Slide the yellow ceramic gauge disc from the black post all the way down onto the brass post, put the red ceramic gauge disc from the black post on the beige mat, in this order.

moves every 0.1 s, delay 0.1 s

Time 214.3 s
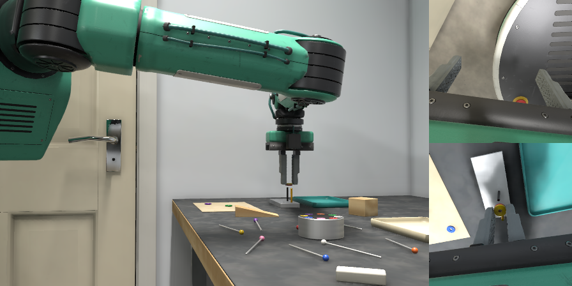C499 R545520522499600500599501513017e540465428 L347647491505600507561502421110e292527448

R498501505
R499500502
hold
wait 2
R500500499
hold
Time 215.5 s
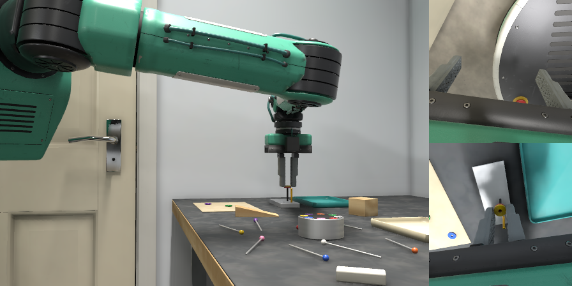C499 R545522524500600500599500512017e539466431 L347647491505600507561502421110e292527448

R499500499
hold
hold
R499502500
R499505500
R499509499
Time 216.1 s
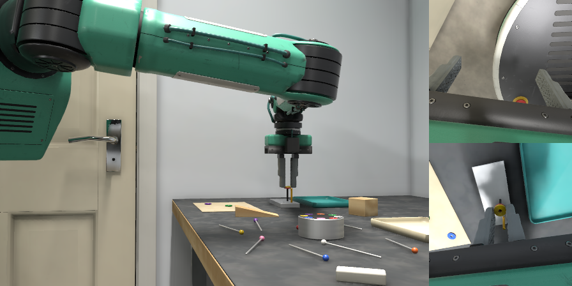C499 R545522524500600500599500512017e539466431 L347647491505600507561502421110e292527448

R500511499
R500512499
R499512500
R499509500
R499505500
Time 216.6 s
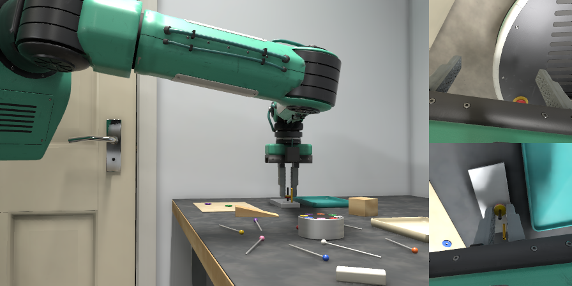C499 R545528524500600500599500512017e538469431 L347647491505600507561502421110e292527448

hold
R499500499
hold
hold
R499500499500500500510
R499500499500500500506
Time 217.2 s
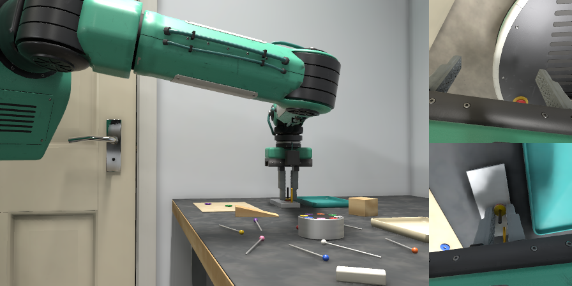C499 R545530524500600500599500512017e538470431 L347647491505600507561502421110e292527448

hold
R499498500
hold
hold
R499498500
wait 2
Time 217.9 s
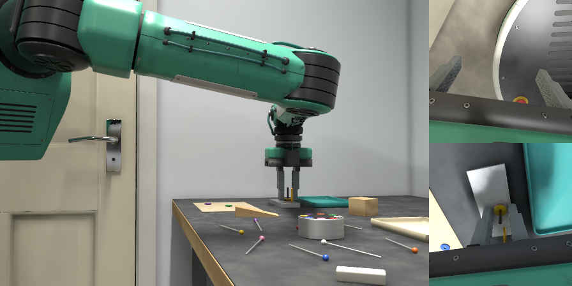C499 R545530524500600500599500512023e538470431 L347647491505600507561502421110e292527448

hold
R499499499500500500488
hold
hold
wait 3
R499496499
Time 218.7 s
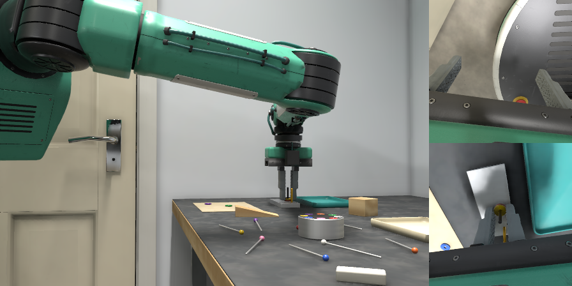C499 R545530524500600500599500512017e538470431 L347647491505600507561502421110e292527448

R499493499
R499489500
R499488500
R499491500
hold
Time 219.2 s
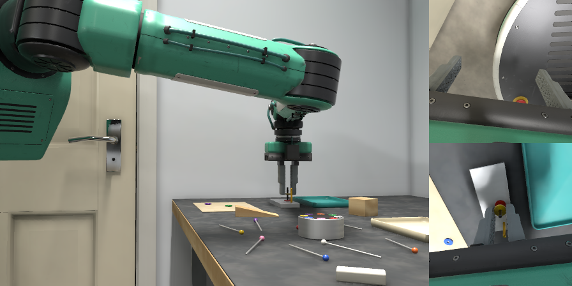C499 R545526524499600500599501512017e539468431 L347647491505600507561502421110e292527448

hold
hold
R499495499
R499491499
R499488500
R499488499
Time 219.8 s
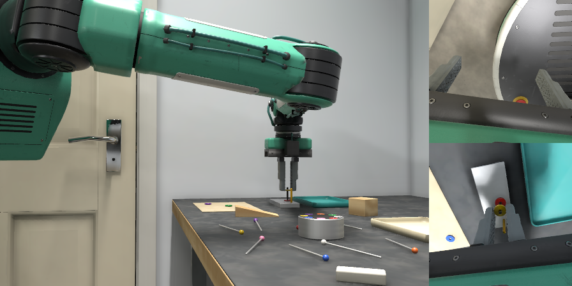C499 R545524524499600500599501512017e539467431 L347647491505600507561502421110e292527448

R499490497
R500493493
R501496486
R501498480
R501500481
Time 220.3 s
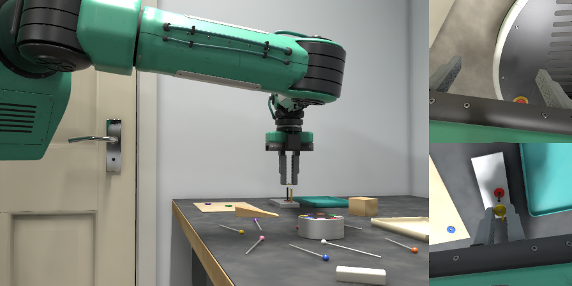C499 R545520520500600500599500512017e540466428 L347647491505600507561502421110e292527448

R501501486
R500502493
R499502498
hold
hold
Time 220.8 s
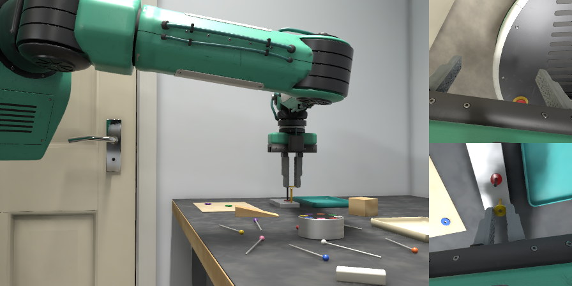C499 R546521515499600500599501512017e541466422 L347647491505600507561502421110e292527448

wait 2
R499500499
R499501500
R499501500
R499501500
hold
R499501499
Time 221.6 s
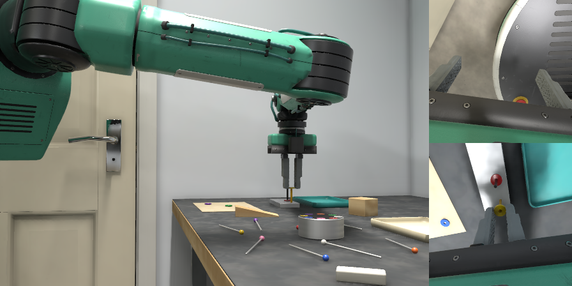C499 R546522515499600500599501512017e541466422 L347647491505600507561502421110e292527448

hold
hold
hold
R499502500
R499505500
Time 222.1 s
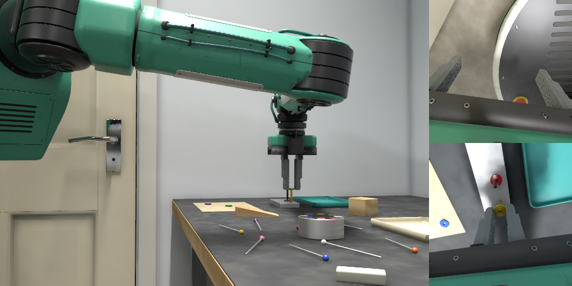C499 R546523515499600500599501512017e541467422 L347647491505600507561502421110e292527448

R499508500
R500510499
R500512499
R499512500
R499509500
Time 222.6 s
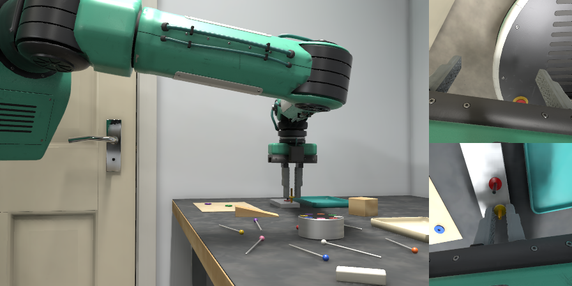C499 R546528515499600500599501512017e540469422 L347647491505600507561502421110e292527448

R499505500
hold
hold
R499500499500500500510
hold
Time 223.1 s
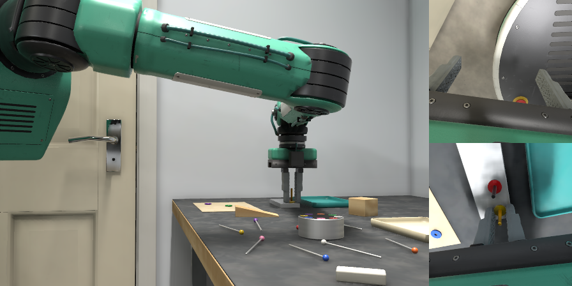C499 R546531515500600500599501512019e540470422 L347647491505600507561502421110e292527448

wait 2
R499499500
R498498504
R498497509
R497496516
R496497519
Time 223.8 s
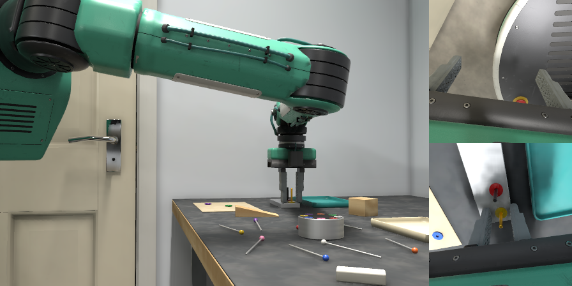C499 R546530517499600500599501512027e540470424 L347647491505600507561502421110e292527448

R496499516
R498501510
R499501505
hold
R499500499
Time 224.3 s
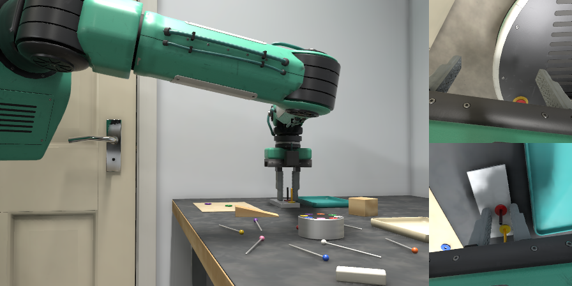C499 R545530524499600500599501512027e538470431 L347647491505600507561502421110e292527448

hold
hold
R499499500500500500484
hold
hold
hold
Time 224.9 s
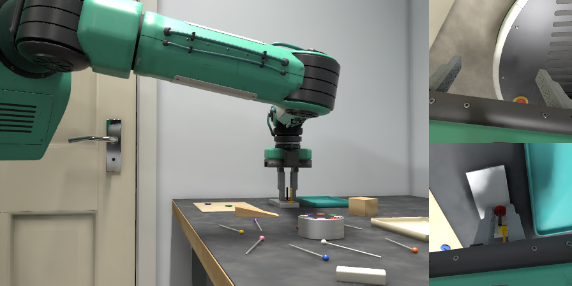C499 R545531524499600500599501512017e538470431 L347647491505600507561502421110e292527448

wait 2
R499495499
R499491499
R499486499
R499484499
R500481500
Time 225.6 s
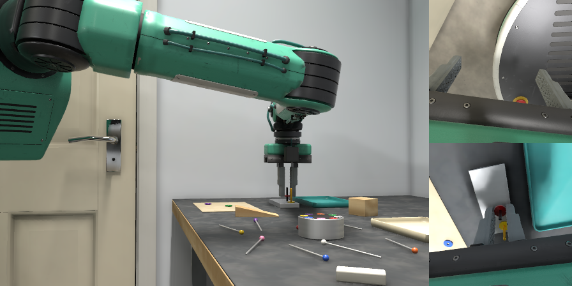C499 R544527524499600500599501513017e538469431 L347647491505600507561502421110e292527448

R498481500
R491482500
R483485500
R471490500
R461496500
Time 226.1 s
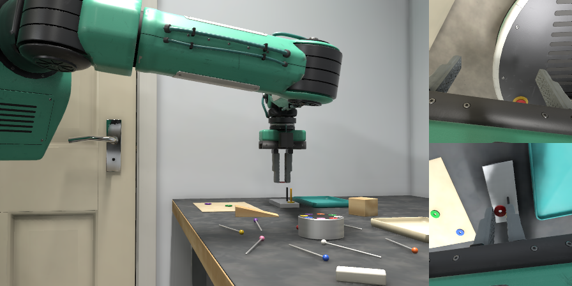C499 R540518524500600500599500512017e539466431 L347647491505600507561502421110e292527448

R455500501
R454503501e498501507
R457511501
R465519501
R478524500
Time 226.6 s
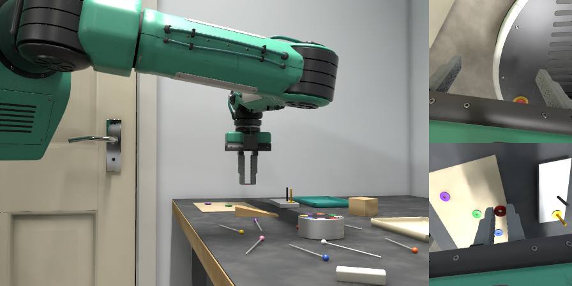C499 R518521525500600500599500512017e538467433 L347647491505600507561502421110e292527448

R490525499
R497519499
R499513499
R499505500
R499501500
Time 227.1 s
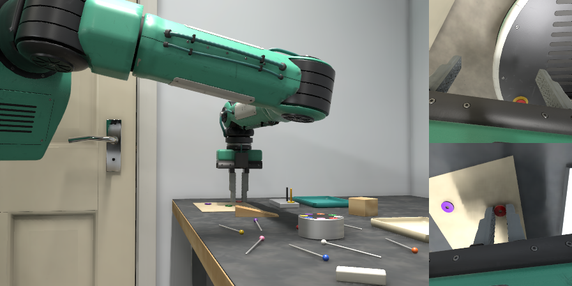C499 R514532525499600500599501512017e537472434 L347647491505600507561502421110e292527448

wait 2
R499500499
R499502499
hold
R500502500
hold
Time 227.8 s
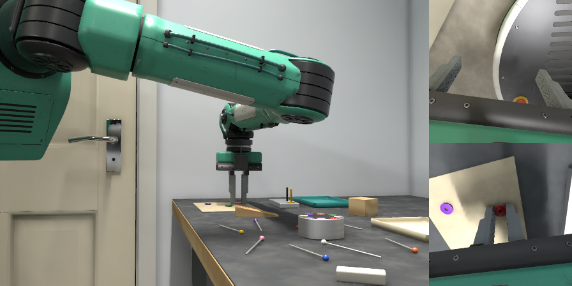C499 R514533525499600500599501512017e537473434 L347647491505600507561502421110e291527448

R499501499
hold
hold
R499500499500500500510
R499500499500500500509
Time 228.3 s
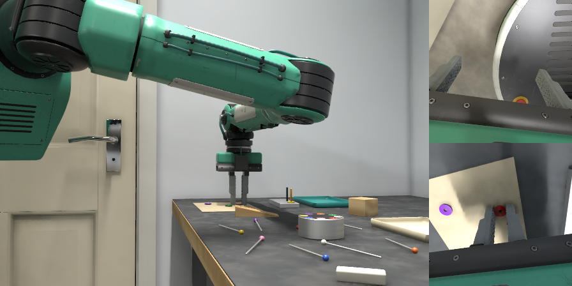C499 R514533525500600500599500513017e537473434 L347647491505600507561502421110e292527448

hold
hold
R500497499
R499491499
R499479500
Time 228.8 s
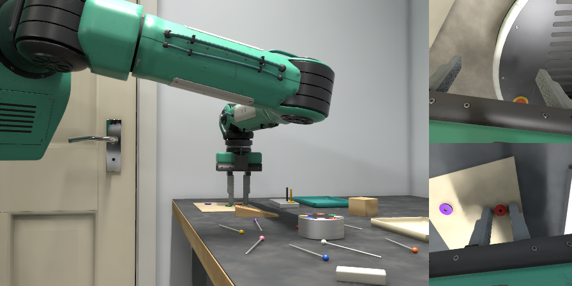C499 R514533525500600500599500513026e537473434 L347647491505600507561502421110e292527448

R499468500
R499462499
R499461499
R500466499
R500477500
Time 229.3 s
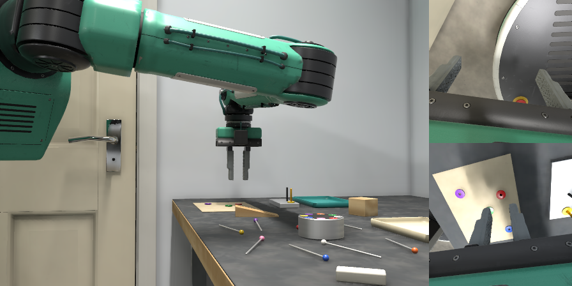C499 R514517525500600500599500512026e538466434 L347647491505600507561502421110e291527448

R499487499
hold
R499497499
hold
hold
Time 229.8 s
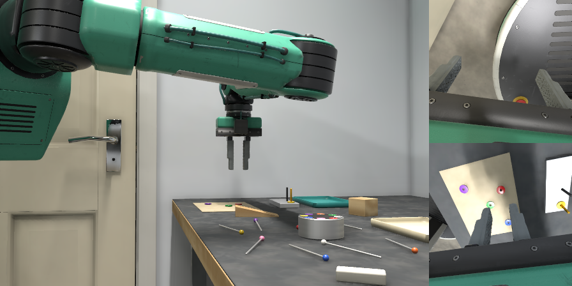C499 R514511525500600500599500512026e538463435 L347647491505600507561502421110e291527448

hold
hold
hold
hold
hold
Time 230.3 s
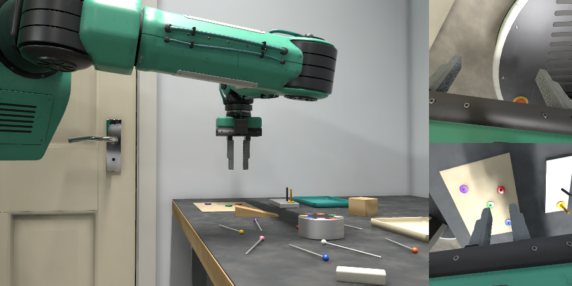C499 R514511525500600500599500512026e538463435 L347647491505600507561502421110e291527448

hold
hold
hold
hold
hold
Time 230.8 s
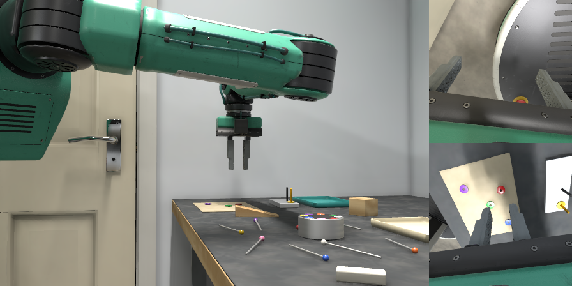C499 R514511525500600500599500512026e538463435 L347647491505600507561502421110e291527448

done
